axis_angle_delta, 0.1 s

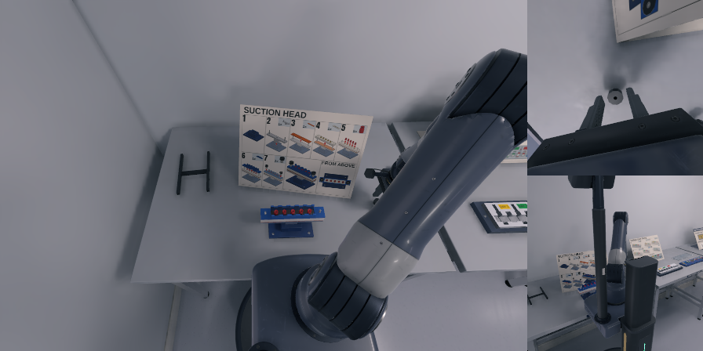R 366 -265 40, 1 0 -100, 100 -1 1, 42. Base. Head -2 56. Camera 12 150 744, 56 -2 -83, -3 -100 0

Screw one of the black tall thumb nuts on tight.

position: 0.1 0.0 -0.7; rotation: -0.08 -0.05 1.00 0.2
base: 0.0 0.0 0.0
